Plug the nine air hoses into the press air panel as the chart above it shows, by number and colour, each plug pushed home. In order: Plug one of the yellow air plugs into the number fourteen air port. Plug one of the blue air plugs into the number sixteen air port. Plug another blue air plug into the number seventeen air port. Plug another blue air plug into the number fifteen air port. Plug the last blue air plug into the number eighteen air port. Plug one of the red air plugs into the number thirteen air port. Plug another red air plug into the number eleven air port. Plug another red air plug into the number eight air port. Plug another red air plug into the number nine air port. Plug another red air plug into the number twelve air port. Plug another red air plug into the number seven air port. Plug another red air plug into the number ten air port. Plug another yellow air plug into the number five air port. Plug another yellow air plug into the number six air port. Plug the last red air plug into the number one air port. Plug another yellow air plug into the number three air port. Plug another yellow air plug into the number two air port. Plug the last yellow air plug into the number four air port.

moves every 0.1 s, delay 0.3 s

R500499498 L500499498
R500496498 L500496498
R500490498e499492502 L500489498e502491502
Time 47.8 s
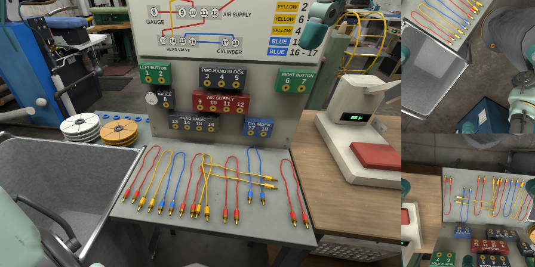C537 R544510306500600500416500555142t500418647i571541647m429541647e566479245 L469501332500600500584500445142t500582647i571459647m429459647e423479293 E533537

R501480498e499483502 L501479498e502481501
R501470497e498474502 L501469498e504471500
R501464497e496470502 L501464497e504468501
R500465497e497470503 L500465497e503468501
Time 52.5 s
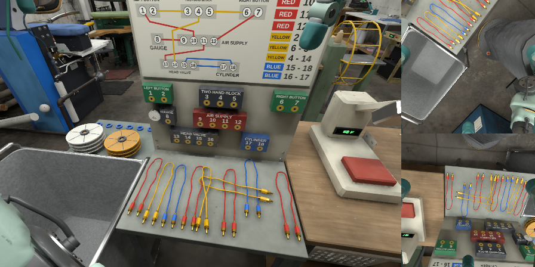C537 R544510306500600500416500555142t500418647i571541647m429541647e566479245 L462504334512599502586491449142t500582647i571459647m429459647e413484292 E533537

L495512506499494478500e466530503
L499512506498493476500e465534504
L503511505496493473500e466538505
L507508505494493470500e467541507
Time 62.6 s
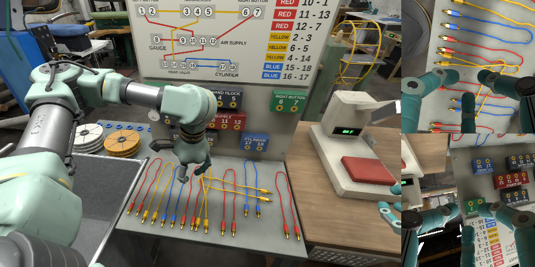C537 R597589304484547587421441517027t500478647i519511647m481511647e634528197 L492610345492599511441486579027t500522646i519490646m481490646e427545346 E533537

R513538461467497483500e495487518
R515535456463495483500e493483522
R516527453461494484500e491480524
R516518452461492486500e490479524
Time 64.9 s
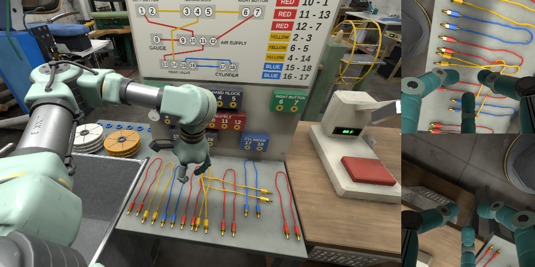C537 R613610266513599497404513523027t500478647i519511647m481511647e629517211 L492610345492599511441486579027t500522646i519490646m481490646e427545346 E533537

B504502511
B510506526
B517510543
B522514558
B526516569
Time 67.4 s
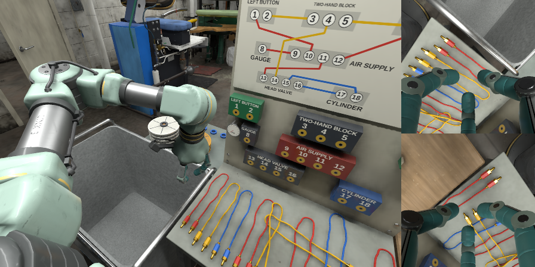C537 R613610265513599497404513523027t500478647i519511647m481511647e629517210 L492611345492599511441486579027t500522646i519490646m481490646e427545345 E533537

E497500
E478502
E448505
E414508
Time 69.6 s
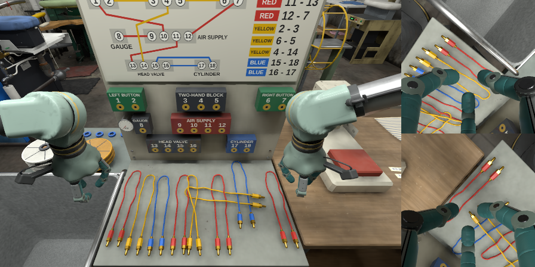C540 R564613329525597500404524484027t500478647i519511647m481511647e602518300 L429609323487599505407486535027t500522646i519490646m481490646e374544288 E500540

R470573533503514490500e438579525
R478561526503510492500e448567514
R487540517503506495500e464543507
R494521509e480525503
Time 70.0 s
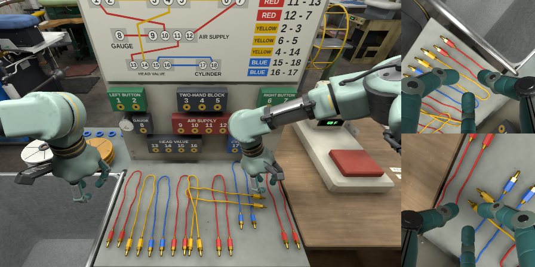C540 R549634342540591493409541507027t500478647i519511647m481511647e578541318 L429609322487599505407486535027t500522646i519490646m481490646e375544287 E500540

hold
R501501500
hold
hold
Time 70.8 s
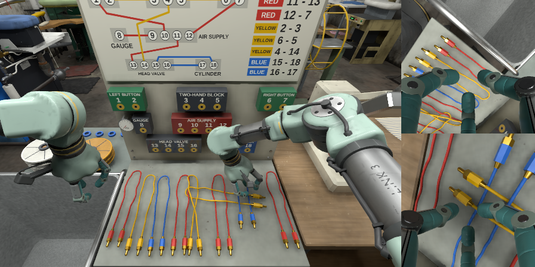C540 R543650349546588491413547517027t500478647i519511647m481511647e565558322 L429609322487599505407486535027t500522646i519490646m481490646e375543287 E500540

hold
hold
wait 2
R511503497499500494500t500503499i497499499m503499499e496512500
R519508496498499489500t500507497i492496496m508496496e493520500
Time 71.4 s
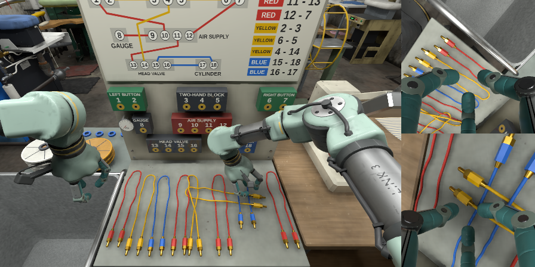C540 R544650350546588491413547517027t500478647i519511647m481511647e565558322 L429609322487599505407486535027t500522646i519490646m481490646e375544287 E500540

R522514495497498487500t500503499i497498499m503498499e492525499
R518517496498498490500t500505498i494496497m506496497e495528498
R511518497499499494500t500508497i491494496m509494496e495527498
R505516497t500497501i503502502m497502502e499526497
R503513498t500494503
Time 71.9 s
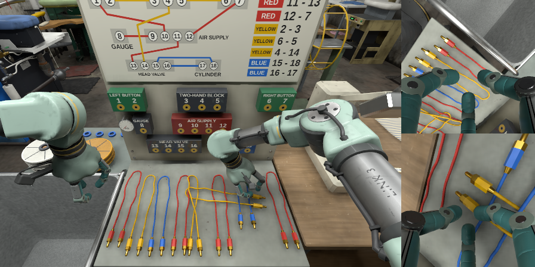C540 R548653349553584490417554515017t500483645i514508644m486508644e564562322 L429609322487599505407486535027t500522646i519490646m481490646e375544287 E500540

R501510498
R502508498i506507504
Ri503503502
hold
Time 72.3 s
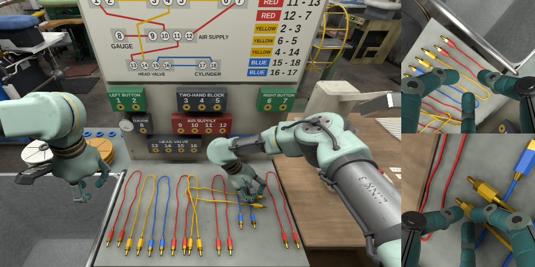C540 R550657348558581490420559514014t500483646i512504643m487508645e564569321 L429609322487599505407486535027t500522646i519490646m481490646e375544287 E500540

R501501499t500505500i497499501m502499501
Ri496499501m503499501
Rt500506500i495499500m504498501
Rt500501500i498501500m500501500
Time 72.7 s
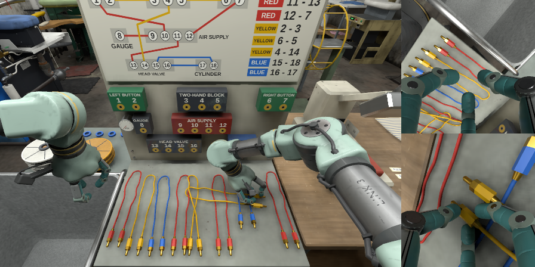C540 R550659348558581490420559514021t500481647i517508646m484509646e564571321 L429609322487599505407486535027t500522646i519490646m481490646e375544287 E500540

Rt500506497i492497496m507497496
Rt500512493i485493491m514493491
Rt500511494m514493492
Rt500511494m514493492
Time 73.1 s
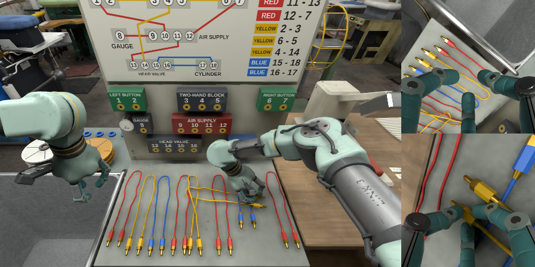C540 R550659349558581490420559514015t500485647i514506647m486507647e564571321 L429609322487599505407486535027t500522646i519490646m481490646e375544287 E500540

R500500498i485495493m515492492
R500496498t500511495i484495492m516491491
R500492498m517491490
R501486498t500512494i483495490m519491488
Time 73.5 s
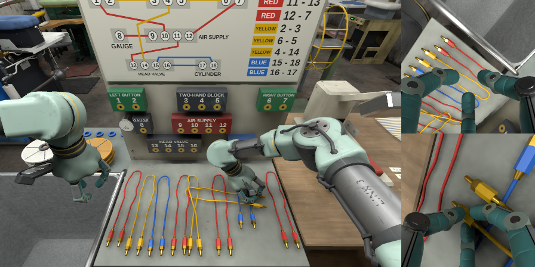C540 R550659349558581490421559514011t500487645i512504645m487507646e564571321 L429609322487599505407486535027t500522646i519490646m481490646e375544287 E500540

R501481499
R501483499t500507496i482496490m520490488
Rt500506497
hold
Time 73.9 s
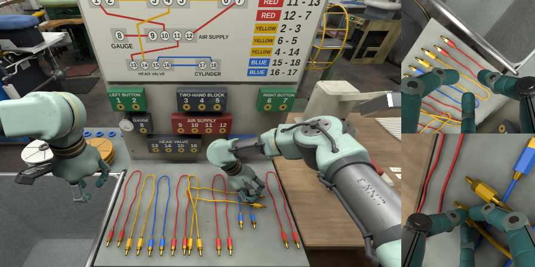C540 R550658348558581490420559514007t500491644i511503645m487506646e564570321 L429609322487599505407486535027t500522646i519490646m481490646e375544287 E500540

Ri481497490
hold
hold
Rt500505497i481498490m520491487
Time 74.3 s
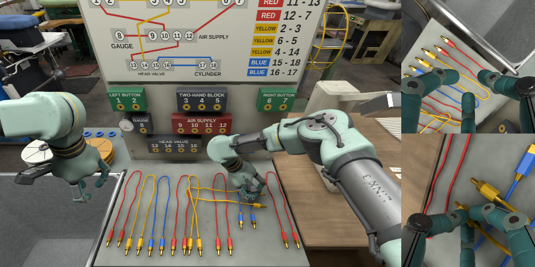C540 R550654348558581490420559514007t500492644i511503645m487506646e565567321 L429609322487599505407486535027t500522646i519490646m481490646e375544287 E500540

R497494499500498501500t500506497i480497489m522490486
R490487500500495503500
R477476502499489507500i479498489
R460465504499481512500
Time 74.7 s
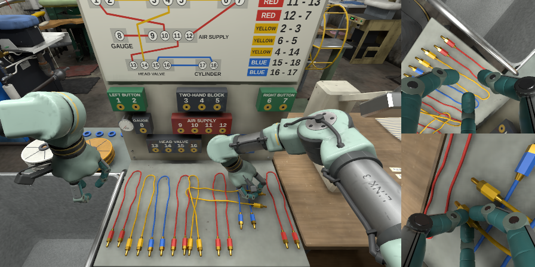C540 R550654348558581490420559514007t500492644i511504645m487506646e565566321 L429609322487599505407486535027t500522646i519490646m481490646e375544287 E500540

R445457507499474516500m522491486
R435454508500468518500
R429455509501463518500t500505497
R425459509503458518500t499505498
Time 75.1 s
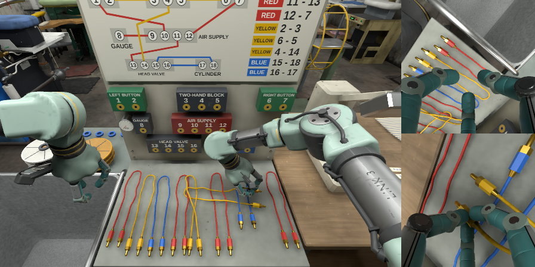C540 R546651349555583493417556509007t500492644i511504645m487506646e565563322 L429609322487599505407486535027t500522646i519490646m481490646e375544287 E500540

R422463510506454517500
R419470509510451516500t499504498i478498488
R418478509514448514500
R418487509519445512500
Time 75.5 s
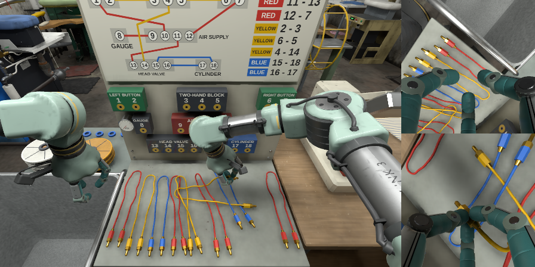C540 R523636353536592511411538475007t500492644i511504645m487506646e563556322 L429609322487599505407486535027t500522646i519490646m481490646e375544287 E500540

R421498509523444509500i478498488m523491485
R425508509527446506500t499503498
R436516512527453503500i478499488
R450519517524463502500t499503499
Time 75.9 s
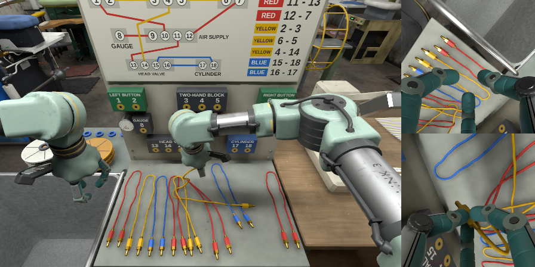C540 R498629357509593535431531435007t500492644i511505645m487506646e560559322 L429609322487599505407486535027t500522646i519490646m481490646e375544287 E500540

R467518520518474501500t499503499
R482515522512485501500t499503499
R493510518t499502499m524492485
Rt499502499
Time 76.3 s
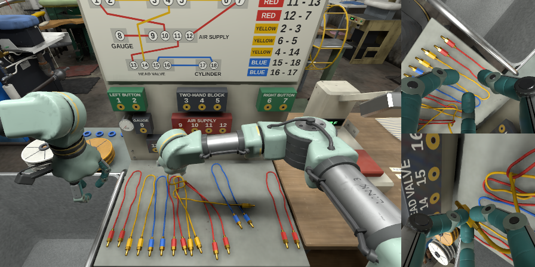C540 R475632362481581555468548418007t500492644i511505645m487506646e556572321 L429609322487599505407486535027t500522646i519490646m481490646e375544287 E500540

R501502504501499500500t499502499
Rt499502499m524492484
Rt499502499
Rt499502499
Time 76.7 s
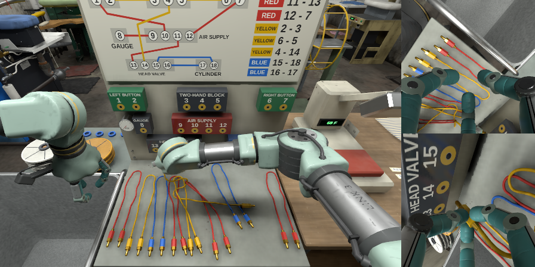C540 R470636368473575560479556420007t500492644i511505645m487506646e554577320 L429609322487599505407486535027t500522646i519490646m481490646e375544287 E500540

Rt499501499m525492484
R501500500505503500500t499501499
R501503503515508500500t499501500
R501504505520510500500t499502500
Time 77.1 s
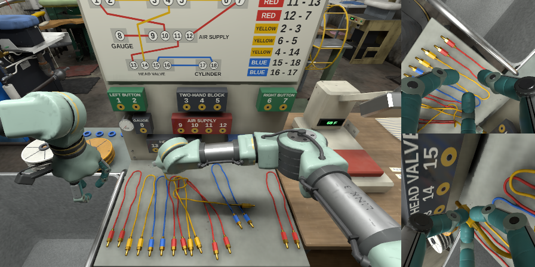C540 R470636369473575560479557420007t500492644i511505645m487506645e554577320 L429609322487599505407486535027t500522646i519490646m481490646e375544287 E500540

R500503507519509500500t499502500m525493484
R501500510513506501500t499502499i478498488
R501498512t499501499
R502498513t499501499
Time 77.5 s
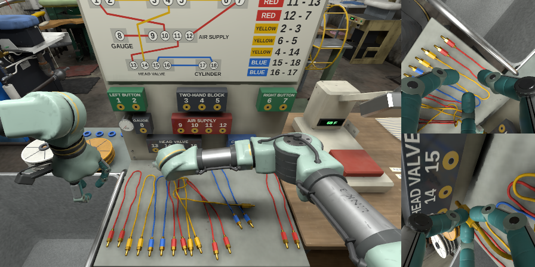C540 R470637370477569569476564427007t500492644i511505645m487506645e552580319 L429609322487599505407486535027t500522646i519490646m481490646e375544287 E500540

R502498513t499501500
R502498512t499501500
R502498510t499502500
R502497508t499501499
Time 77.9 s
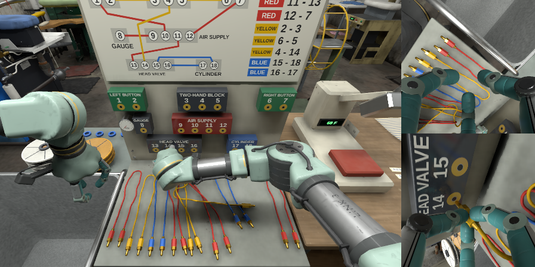C540 R471637374480561577472572436007t500492644i511505645m487506645e550584318 L430609322487599505407486535027t500522646i519490646m481490646e375544287 E500540

Rt499501500
Rt499501500
Rt499501500
Rt499501499
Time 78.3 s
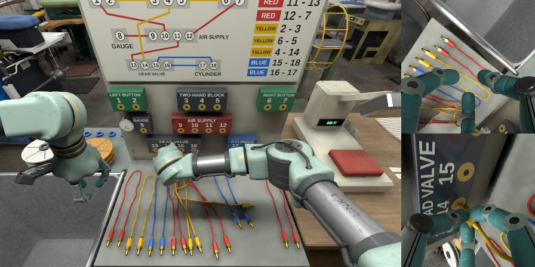C540 R470637377480560577472572436007t500492644i511505645m487507646e549583319 L429609322487599505407486535027t500522646i519490646m481490646e375544288 E500540

Rt499501499
Rt499501500
R502499502502501500500t499508496i470492479m536485469
R502499501504501500500t499512493i466489473m540482463
R502500502507502500500t499512493i465489472m540482462
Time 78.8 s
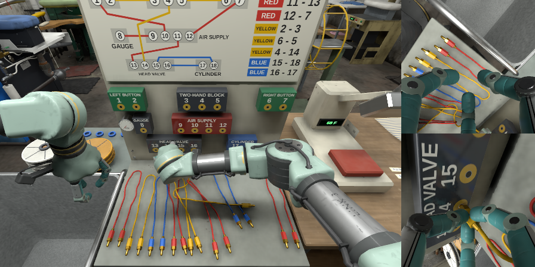C540 R470637378480561577472572436007t500492644i511505645m487507645e549583319 L429609322487599505407486535027t500522646i519490646m481490646e375544288 E500540

R502499502509502500500t499511493m537485468
R502499503510502500500t499511494
R502498506510502500500t499510494
R502498508508502500500t499510495
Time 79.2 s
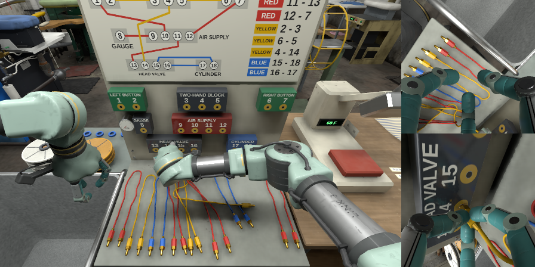C540 R471637378481558579471574439005t500493643i510505645m487507645e549584318 L429609323487599505407486535027t500522646i519490646m481490646e375544288 E500540

R503497511t499509495
R503496513t499509495i465490473m537484467
R504496514t499508495
R503496513501501500500t498508495i465490473
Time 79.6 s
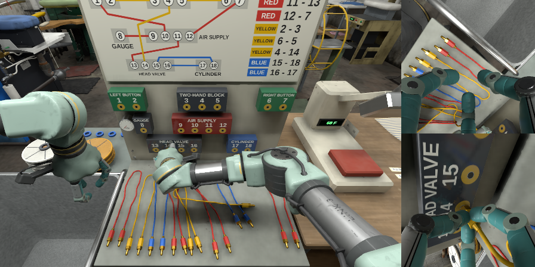C540 R470637378482551584470579446005t500494643i510505644m487507645e548587318 L429609323487599505407486535027t500522646i519490646m481490646e375544288 E500540

R504496511t500518486i470483474m532482474
R504496511501501500500
Rt500517487
R504496510501500500500
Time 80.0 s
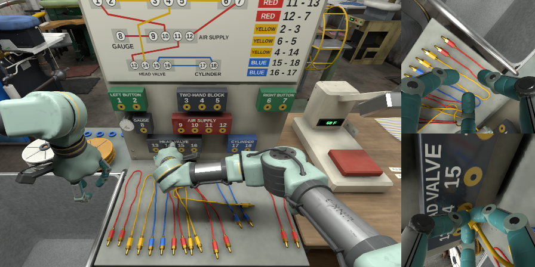C540 R470637380482551584470579446005t500495643i510505644m487507645e547587318 L429609323487599505407486535027t500522646i519490646m481490646e375544289 E500540

hold
hold
hold
R503497502t500512492i476487482m526485482
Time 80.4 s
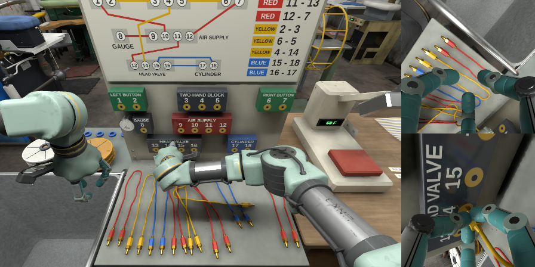C540 R470637381482551584470579446004t500496641i510505645m487507645e547587318 L429609323487599505407486535027t500522646i519490646m481490646e375544289 E500540

R501498497t500504497i491495495m510494495
R501498496t500499500i501500500m500500501
R501498495t500498500i502501500m499501500
R501497493t500497500i502502500m498502500
R502495488t500496500i503503500m498502499
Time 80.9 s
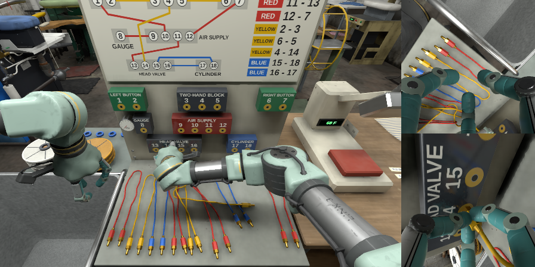C540 R471637380482551584470579446004t500496641i511504645m487507645e548587318 L429609323487599505407486535027t500522646i519490646m481490646e376544288 E500540

R503491478499501500500t500483503i511508501m489507500e504500500
R508485468498502501500t500480504i512508501m488507500e510499501
R520479459494504503500t500483504i510507501m492505501
R534473454490506505500t500491502i505504501
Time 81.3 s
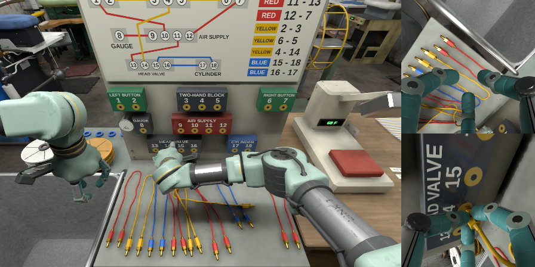C540 R471637378483550585470579447011t500493641i514506645m484509646e548587316 L430609322487599505407486535027t500522646i519490646m481490646e375544287 E500540

R550470452485509507500
R562467451481511508500t500503501i497499501m503498501e554493499
R570467452479514508500i496498500m504498500e557485499
R574468453478515508500t500504500i496497500m504497500e559476498 L503498499500498500500
